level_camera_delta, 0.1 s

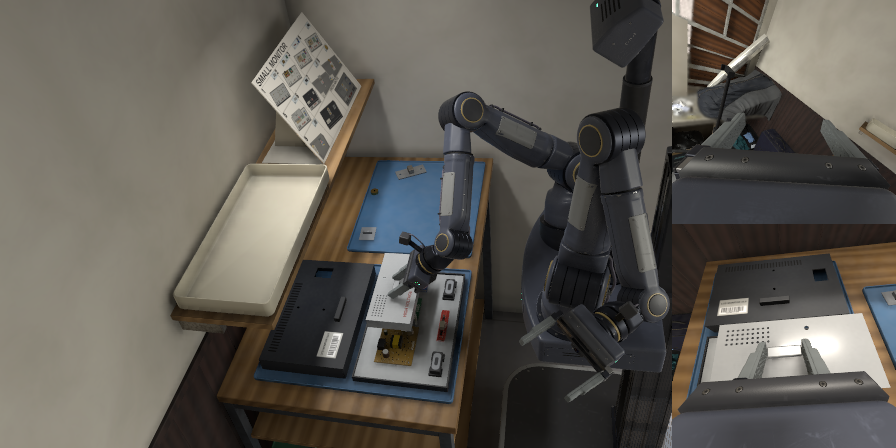R -61 1225 1161, -68 71 19, 26 0 97, 49. L 207 998 705, -87 8 -48, -47 -35 81, 110. Base. Camera 1370, -11 65 76, 98 17 0

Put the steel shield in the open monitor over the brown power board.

R496506454500500500490 L500500499500500500500 B500500500
